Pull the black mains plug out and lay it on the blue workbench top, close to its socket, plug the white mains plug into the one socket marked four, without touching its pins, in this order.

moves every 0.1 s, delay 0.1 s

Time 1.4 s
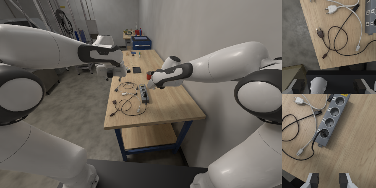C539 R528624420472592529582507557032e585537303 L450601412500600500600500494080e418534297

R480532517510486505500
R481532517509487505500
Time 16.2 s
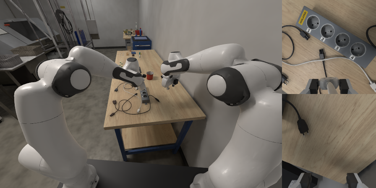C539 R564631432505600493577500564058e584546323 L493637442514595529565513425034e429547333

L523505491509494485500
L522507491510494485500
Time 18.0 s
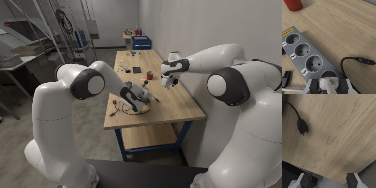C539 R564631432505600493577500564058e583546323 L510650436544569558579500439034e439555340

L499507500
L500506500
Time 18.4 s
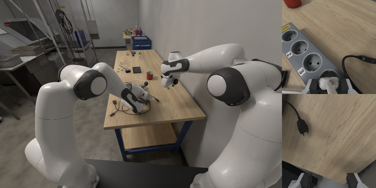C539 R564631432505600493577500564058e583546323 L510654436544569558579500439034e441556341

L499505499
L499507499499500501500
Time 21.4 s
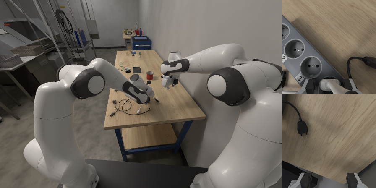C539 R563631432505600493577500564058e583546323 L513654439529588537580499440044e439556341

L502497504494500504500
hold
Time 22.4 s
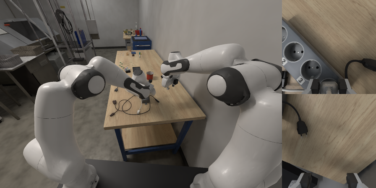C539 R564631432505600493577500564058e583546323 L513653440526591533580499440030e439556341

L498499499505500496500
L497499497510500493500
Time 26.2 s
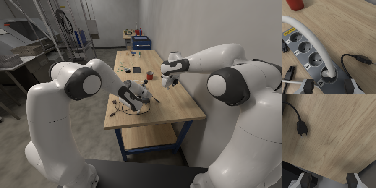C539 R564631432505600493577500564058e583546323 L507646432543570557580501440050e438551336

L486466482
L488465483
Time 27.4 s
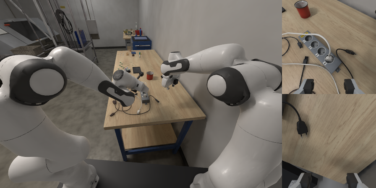C539 R564631432505600493577500564058e583546323 L499623421543570557580500440050e422538317

hold
hold
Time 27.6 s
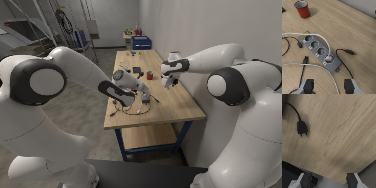C539 R564631432505600493577500564058e583546323 L499623421543570557580500440050e422538317

hold
hold
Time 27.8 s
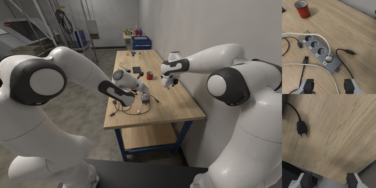C539 R564631432505600493577500564058e583546323 L499623421543570557580500440050e422538317

hold
hold
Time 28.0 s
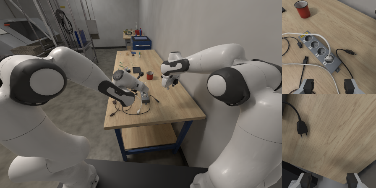C539 R564631432505600493577500564058e583546323 L499623421543570557580500440050e422538317

done
